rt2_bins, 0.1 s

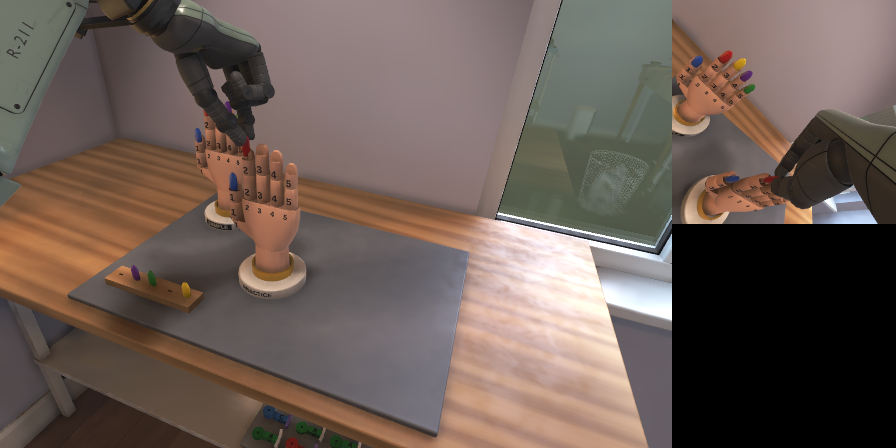R 673 -63 1020, 4 -36 -93, 99 -12 9, 0, tips 19 46 149, 22 65 150, 8 52 85, -13 49 76. Base. Camera 220 -391 1206, 80 32 -52, 40 -91 6

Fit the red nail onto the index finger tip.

0 128 127 127 128 128 128 255 128 128 128 128 128 128 128 128 128 128 128 128 128 128 128
